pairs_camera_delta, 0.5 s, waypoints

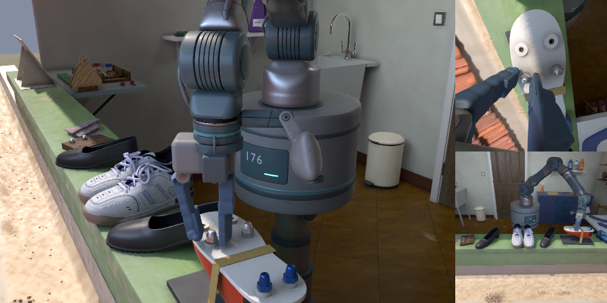R -12 119 654, 1 94 33, 100 1 -8, 23. Base. Camera 470, -1 -95 -33

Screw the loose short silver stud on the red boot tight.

position x=-6 y=-3 z=+9 rotation rx=-0.8 ry=-64.5 rz=-23.0 grip=+1 | base forward=+1 left=+0 turn_left=+0.0
